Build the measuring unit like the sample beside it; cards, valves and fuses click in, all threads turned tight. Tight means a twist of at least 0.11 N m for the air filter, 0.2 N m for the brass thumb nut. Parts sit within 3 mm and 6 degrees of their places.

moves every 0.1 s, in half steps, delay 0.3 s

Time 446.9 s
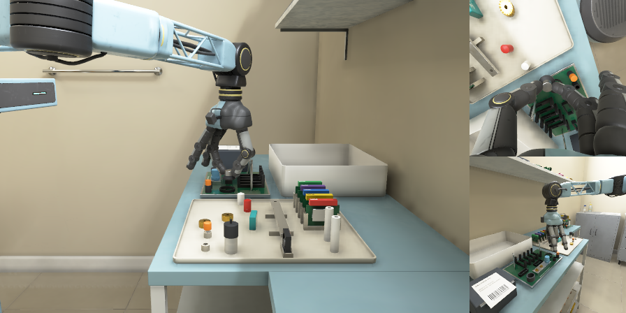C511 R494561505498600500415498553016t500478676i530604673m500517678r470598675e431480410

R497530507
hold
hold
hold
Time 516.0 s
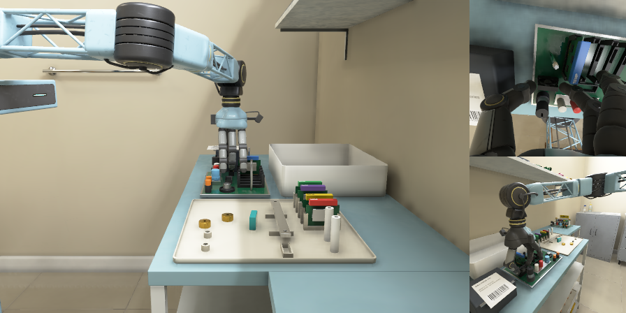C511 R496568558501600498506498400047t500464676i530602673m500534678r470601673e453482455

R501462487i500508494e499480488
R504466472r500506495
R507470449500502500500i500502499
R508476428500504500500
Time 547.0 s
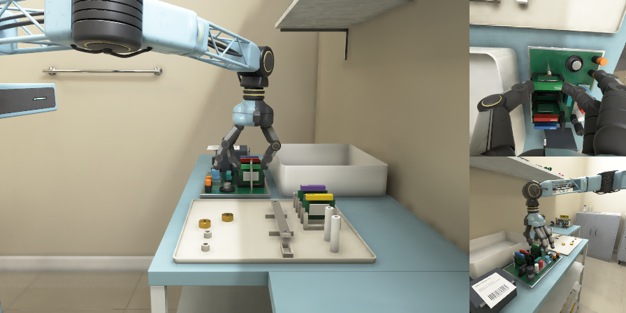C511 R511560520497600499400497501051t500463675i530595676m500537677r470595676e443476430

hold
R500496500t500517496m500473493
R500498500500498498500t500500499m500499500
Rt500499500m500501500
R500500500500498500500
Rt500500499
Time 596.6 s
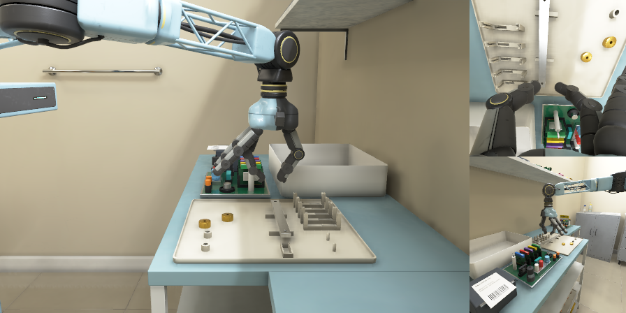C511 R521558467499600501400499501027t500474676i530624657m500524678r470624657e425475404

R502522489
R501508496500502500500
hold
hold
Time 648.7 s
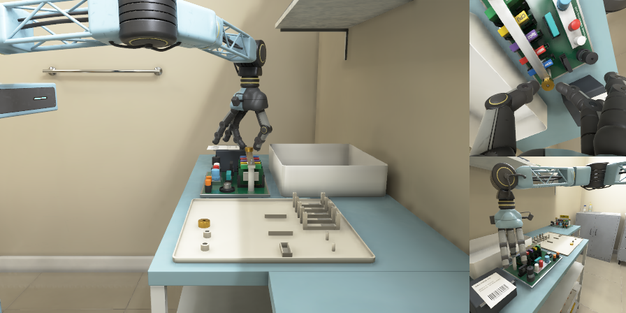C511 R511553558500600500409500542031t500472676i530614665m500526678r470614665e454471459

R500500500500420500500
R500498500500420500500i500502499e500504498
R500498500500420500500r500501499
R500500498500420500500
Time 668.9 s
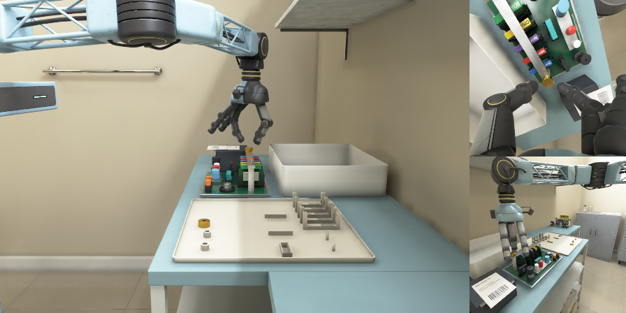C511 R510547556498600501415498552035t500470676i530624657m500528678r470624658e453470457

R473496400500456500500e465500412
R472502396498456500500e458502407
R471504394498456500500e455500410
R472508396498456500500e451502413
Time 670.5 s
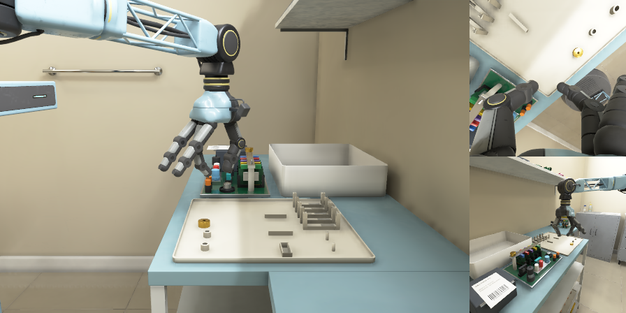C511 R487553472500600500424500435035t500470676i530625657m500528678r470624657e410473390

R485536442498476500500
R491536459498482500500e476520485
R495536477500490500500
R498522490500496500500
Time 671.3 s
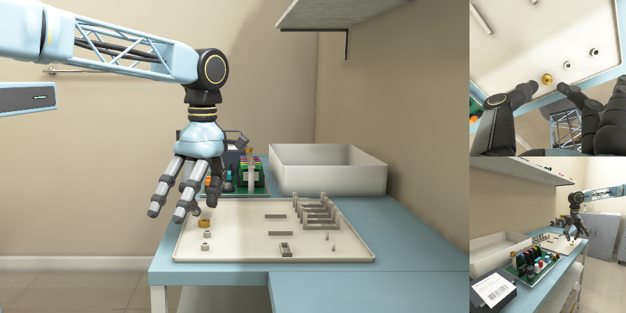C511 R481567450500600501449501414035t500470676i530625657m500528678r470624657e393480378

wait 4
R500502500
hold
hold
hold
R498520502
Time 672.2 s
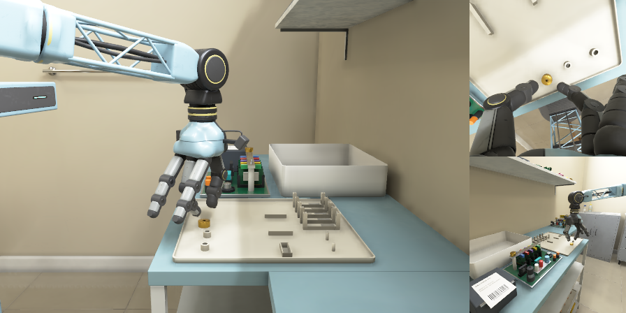C511 R482567450500600500449500414035t500470676i530625657m500528678r470624657e393479378

R499540504
R501540504
R500526502e500522502
R498514500500500498500e500514502
hold
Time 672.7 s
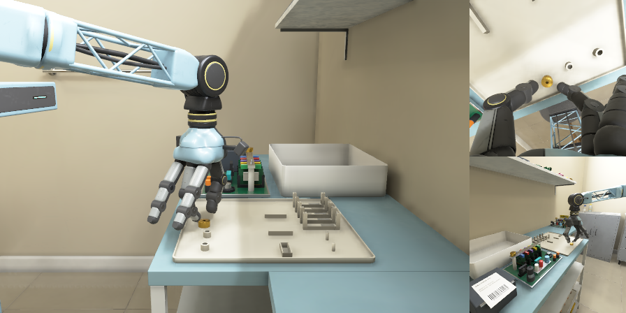C511 R481571450500600500449500414035t500470676i530625657m500528678r470624657e393482378

hold
Rm500501500
Rt500499500
hold
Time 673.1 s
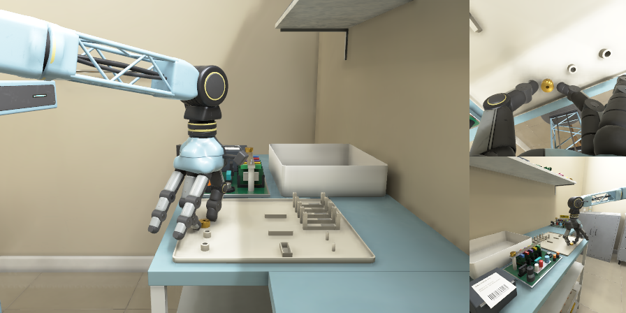C511 R481575450501600500449500414035t500470676i530625657m500528678r470624657e393484379

Rt500502500m500499500
Rt500505500m500496500
hold
Rt500505500m500496500
R500500500t500505500m500496500
Rt500505500m500496500
Rt500505500m500495500
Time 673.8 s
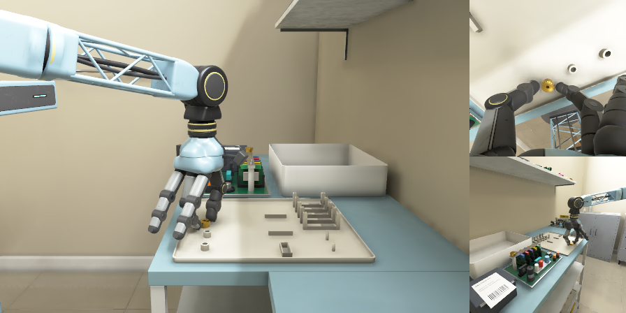C511 R481575450501600500449500414029t500473676i530625657m500525678r470624657e393484379

Rt500502499m500496499
Rt500506497i500497503m500490496r500496504
Rt500510496i500493506m500483494r500493506
R500498500t500511496i500492507m500483494r500493506
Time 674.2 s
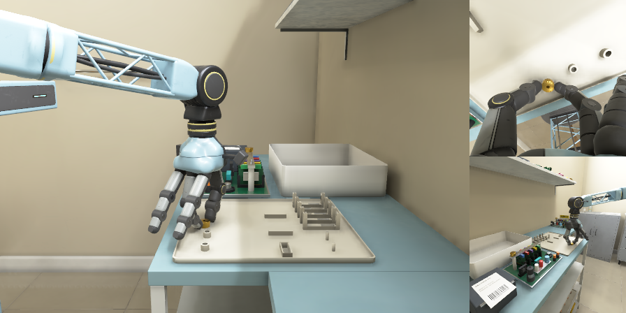C511 R481575450501600500449501414023t500477676i530625657m500523678r470624657e393484379

R500480502t500511496i500492506m500483494r500492506
R503462505500496500500i500492506r500492506
R508446519500488500500i500492506r500492506
R516440535500480500500i500492505r500492505e528472514
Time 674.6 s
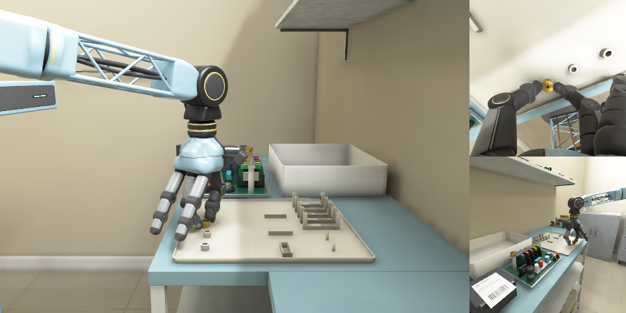C511 R481575450501600500449501414020t500477675i530618663m500520677r470618663e393483379

R525438554500468500500i500494504r500492505
R532442569500456500500r500492505
R537446582500450500500i500496502r500492504e568478548
R541454587500448500500e569484552
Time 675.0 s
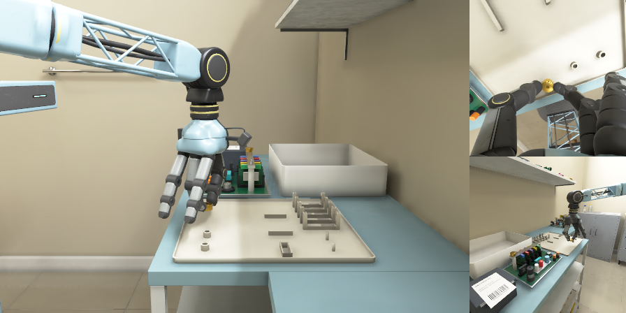C511 R483565454501600500456501410020t500477675i530609669m500520677r470609669e396478380

R543464591500444500500e573488559
R543468591500442500500i500496502r500496502e572490563
R544472593500444500500e569488566
R542478593500444500500i500496502e568492571
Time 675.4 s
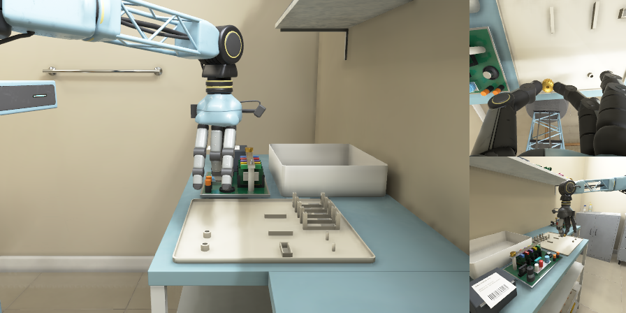C511 R491553471501600500490500400020t500477675i530603673m500520677r470599674e410473389

R541484589500444500500e561496568
R540490583502448498500i500497501r500499500e554500566
R535498574502456498500e546510559
R529504563500462498500i500497501
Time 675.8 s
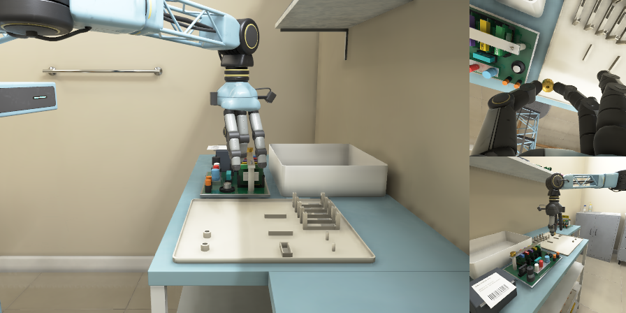C511 R502547493500600500538500407020t500477675i530599675m500520677r470595676e428470408

R521514546500472500500
R513522530502482500500
R507514513502490498500
hold
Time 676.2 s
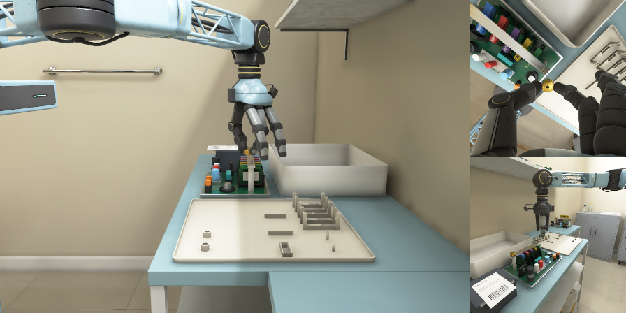C511 R509547508500600500565500424020t500477675i530596676m500520677r470594676e437472420

hold
hold
R500500500
hold
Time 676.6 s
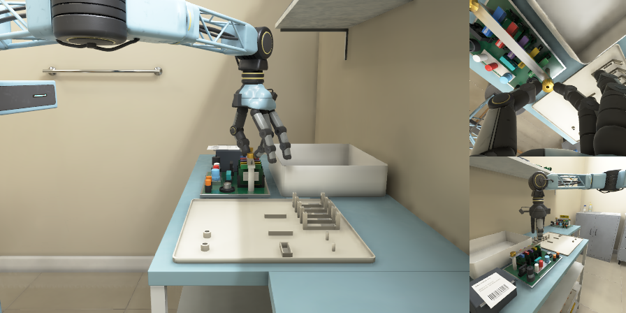C511 R510549511500600500570500429020t500477675i530595676m500520677r470594676e438473421

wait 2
R498504500
R498506500502502500500
R500508500
R500508500
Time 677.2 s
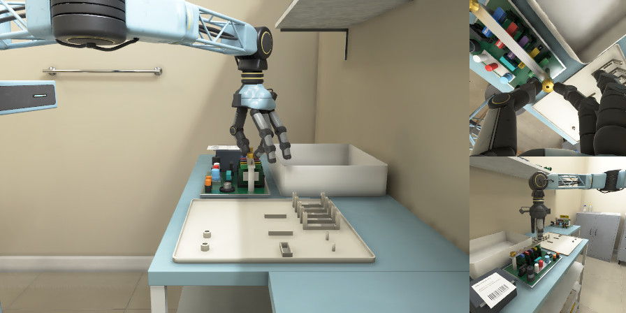C511 R510550511501600500570500429020t500477675i530595676m500520677r470594676e438473421

R500512500
R500512500
R500510500
R500506500
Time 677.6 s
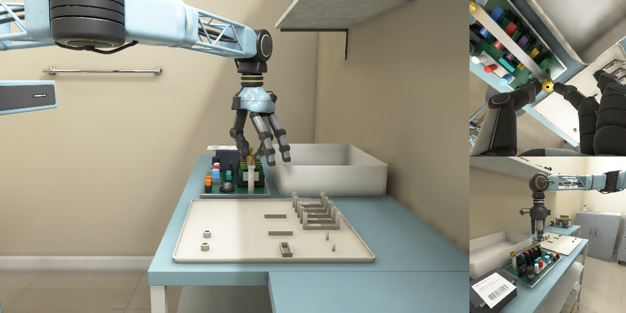C511 R510552511501600501569500428020t500477675i530595676m500520677r470594676e438474420

hold
hold
R500502500500526500500
R500502500500552500500e500504500
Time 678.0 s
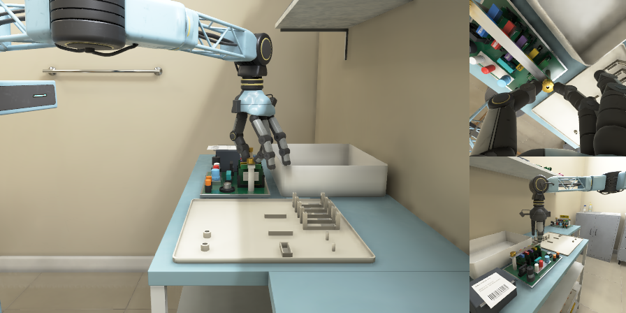C511 R510553511501600501569500428020t500477675i530595676m500521677r470594676e438475420

R500502500500570500500
R500502500500578500500
R500500500500580500500e500500500
R500500500500582500500
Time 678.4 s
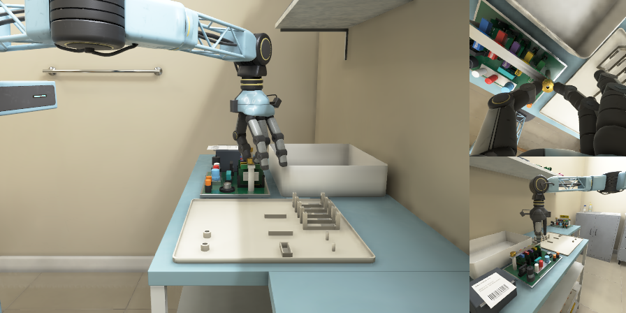C511 R510553511501600501549500413020t500478675i530595676m500521677r470594676e438475420

R500502500500582500500
R500500500500580500500e500500500
R500500500500580500500
R500502500500580500500
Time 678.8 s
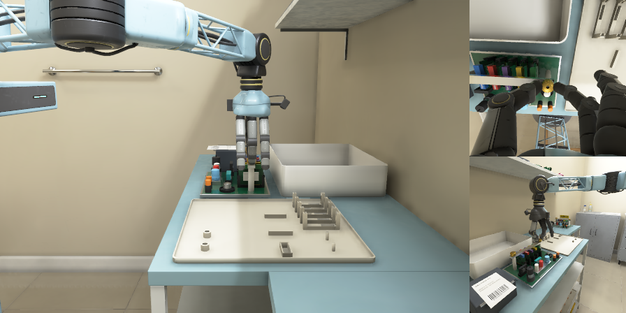C511 R510553511502600501491501400020t500478675i530595676m500521677r470594676e438475420

R500500500500580500500e503496505
R500500500500580500500
R500500500500580500500e503500505
R500500500500580500500
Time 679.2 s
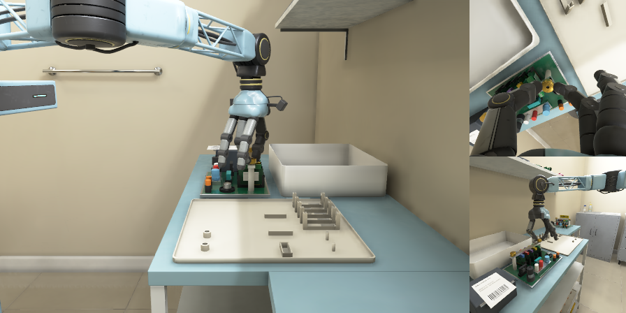C511 R510553511502600500436501423020t500478675i530595676m500521677r470594676e438474421

R500502500500580500500
R500500500500582500500e503504503
R500500500500584502500
R500502500500584500500
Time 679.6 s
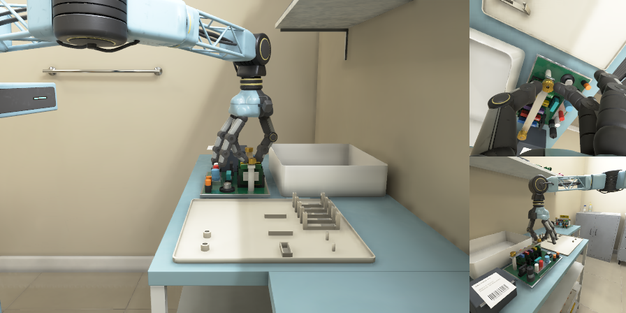C511 R510553511502600499404501473020t500478675i530595676m500521678r470594676e438473422

R500500500500584500500
R500500500500584500500e500502500
R500500500500584500500
R500502500500584500500
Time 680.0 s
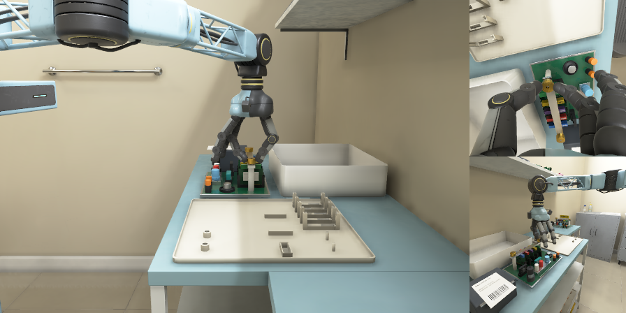C511 R510553511501600498409501542020t500478675i530595676m500521678r470594676e439472422

R500500502500584500500
R500500500500584500500e500504500
R500502500500584500500
R500500500500580500500
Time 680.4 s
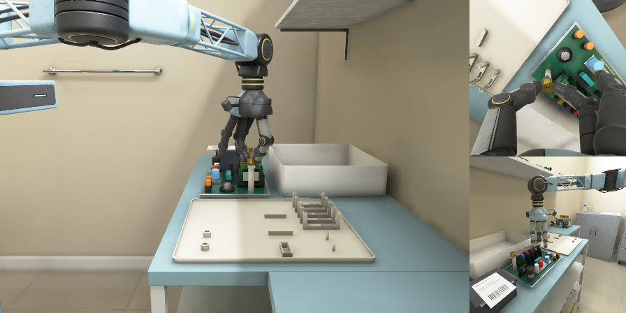C511 R510553511500600498445501583020t500478675i530595676m500521678r470594676e439472423

R500500500500570500500
R500502500500554500500
R500500500500528500500
R500500500500508500500
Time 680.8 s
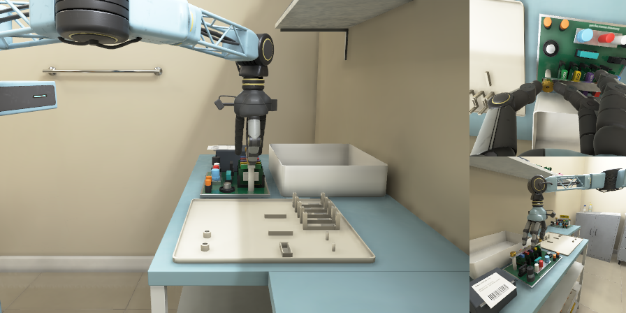C511 R510553511499600499508501600020t500478675i530595676m500521678r470594676e439471423

Re500512498
hold
hold
Rt500507498m500490497
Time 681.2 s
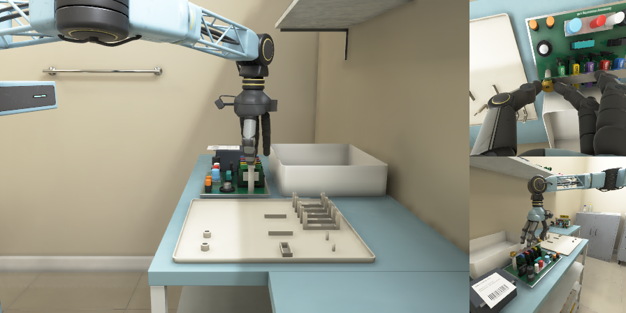C511 R510553511499600499521501598020t500478675i530595676m500521678r470594676e439471423

R500500500500492500500t500501500m500498500
R500500500500472500500t500499500m500501500
R500498500500450500500
R500498500500432500500t500499499m500500499
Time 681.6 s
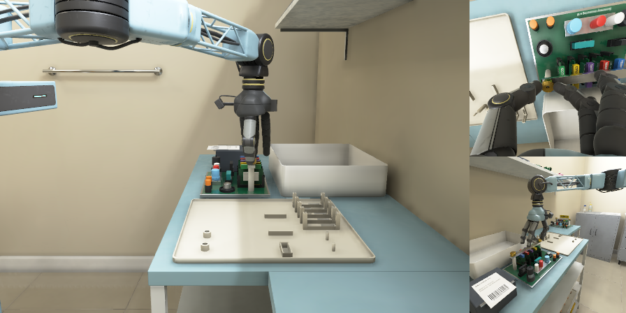C511 R510553511499600499520501598020t500477675i530595676m500521678r470594676e439472423

R500498500502422500500m500501500e500506498
R500500500502418500500t500497500m500503500
R500500500500418498500t500497500
R500500500500418498500i500508496r500509496e500502500
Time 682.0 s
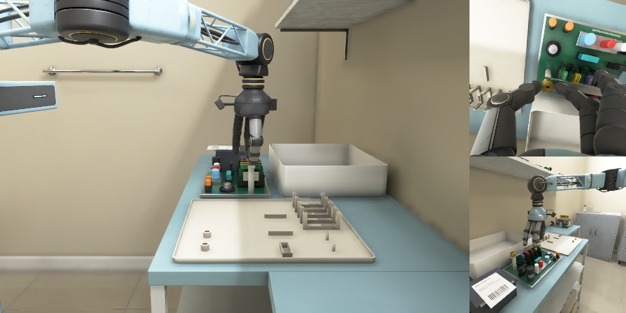C511 R510553511499600499479501598024t500476675i530595676m500523678r470594676e439471423

R498498500500418500500i500519490r500517491
R500500498500418500500t500498501i500520488r500517490
R500498500502418500500i500515490m500501500r500516489e500508498
R500500500502418500500i500510492r500514489
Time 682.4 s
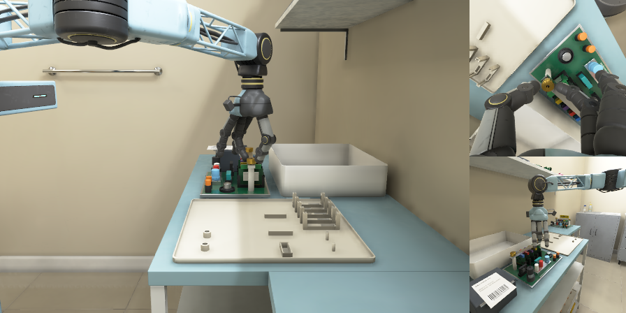C511 R510553511500600499427501568029t500473675i530600674m500526678r470600674e439472422

R500502500500418500500i500510491r500511492
R500500500500418500500i500505496e500502500
R500498500500418500500i500505496r500503498
R500500498500418500500e500504500
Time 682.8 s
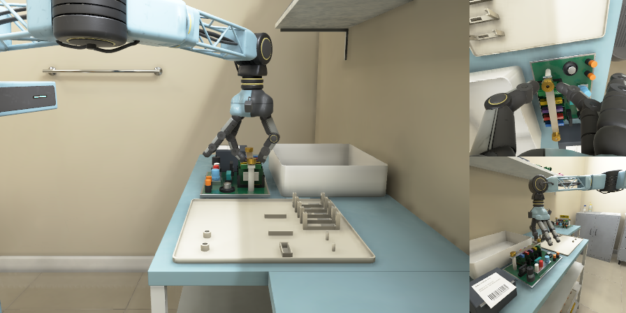C511 R510553511501600500401501513032t500471676i530619662m500526678r470620661e438473421

R500498500500418500500
R500500500500418500500e500510498
R500498500500418498500
R498502500500418500500
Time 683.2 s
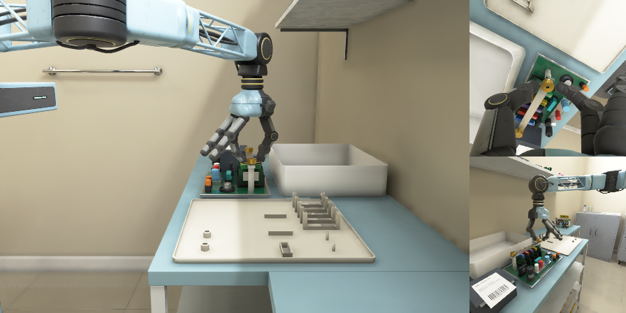C511 R510553511500600500416500446032t500471676i530624657m500527678r470624657e438474421

R500502500500418500500e497504497
R502498500500418500500
R500498498500418500500
R500498500500422500500e500502500
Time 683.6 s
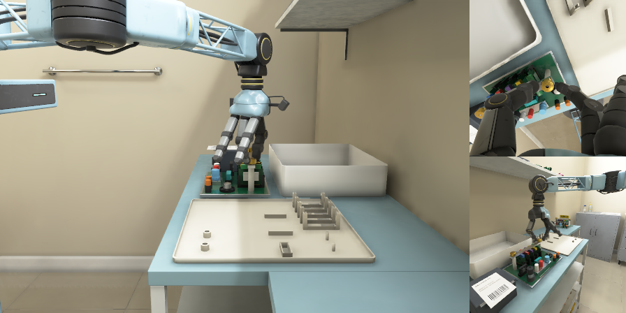C511 R510553511500600500463500407032t500471676i530625657m500527678r470624658e438475421

R500502500500428500500
R500500500500442500500
R498498500500468500500
hold
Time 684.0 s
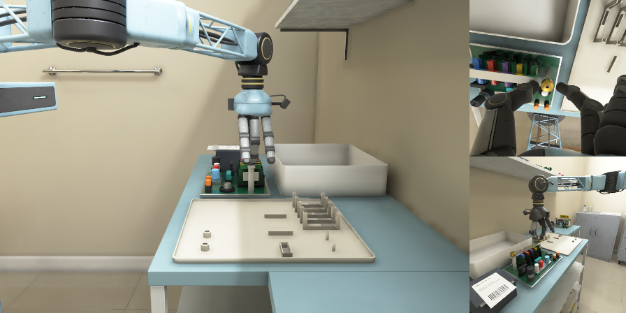C511 R510553511500600500521500402032t500471676i530625657m500527678r470624658e438475421

hold
hold
R500502500500504500500t500503500m500497500
R500504500500506500500t500506500m500495500
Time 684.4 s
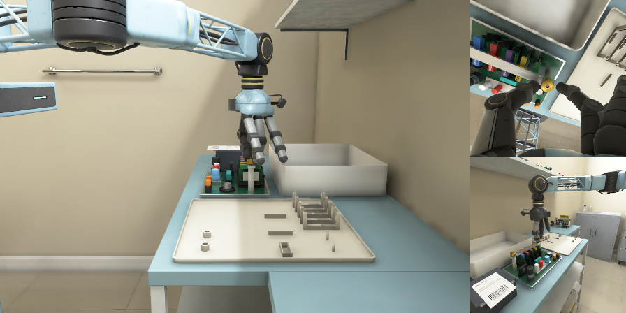C511 R510553511500600500534500406032t500471676i530625657m500527678r470624658e438475421

R500502500500506500500m500495500
Rt500506500m500495500
Rt500501500m500495500
R500500500500504500500t500503499m500497499
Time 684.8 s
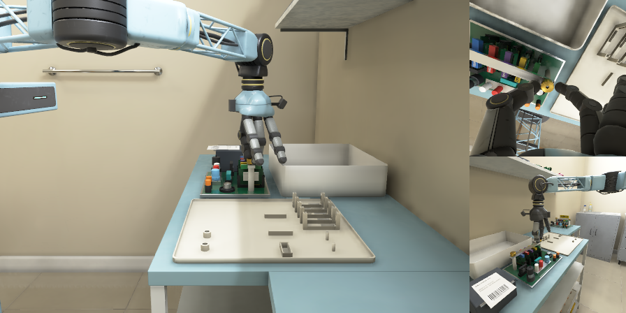C511 R510553511500600500532500405025t500475676i530625657m500523678r470624658e438475421

R500500500500524500500t500507497i500497503m500491496r500498501e501506496
R500500500500550500500t500511496i500493506m500485494r500494505
R500500500500568500500t500512495i500493506m500483493r500491507
R500498500500578500500t500512496i500492506m500483494r500493505e500498500
